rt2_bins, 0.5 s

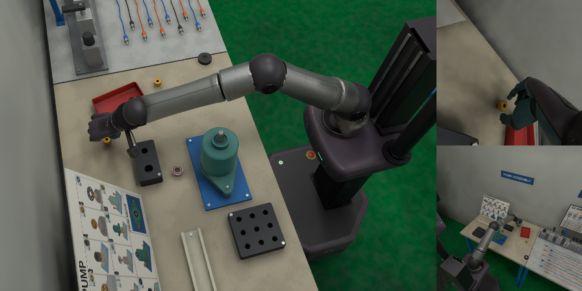R 791 -134 886, -2 -34 -94, 100 -9 1, 21, tips 15 22 125, 15 71 126, 6 44 74, -10 40 66, -22 39 60. Base. Camera 686 576 2022, -17 -46 -87, -96 28 4

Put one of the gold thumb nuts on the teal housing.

0 128 128 123 128 128 128 255 128 137 127 129 120 127 128 128 128 128 128 128 128 128 128 128 128 128
